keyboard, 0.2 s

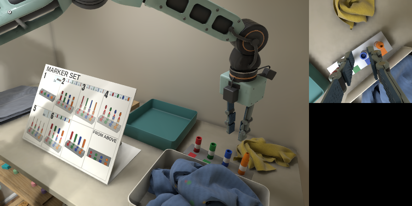R 267 321 504, 20 97 13, 53 1 -85, 30. Base. Camera 494, 3 44 90, 100 -6 0

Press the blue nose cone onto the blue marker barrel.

> a34 f1 w33
